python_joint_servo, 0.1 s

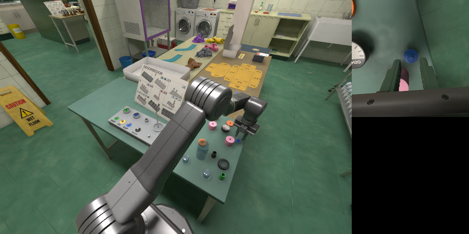R joints 99 66 46 0 68 -2, -110 -673 51, 0 0 -100, -99 12 0, 29. Torso joints 472. Base. Head -52 45. Camera -122 -68 696, 44 -55 -71, -79 -62 0
arm.servo_j([1.724, 1.149, 0.796, 0.002, 1.196, -0.038])
arm.gripper.move(0.029)
torso.move(0.472)
base.move(0.000, 0.000, 0.000)
head.move(-0.908, 0.787)

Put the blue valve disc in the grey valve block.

arm.servo_j([1.725, 1.164, 0.800, 0.003, 1.176, -0.039])
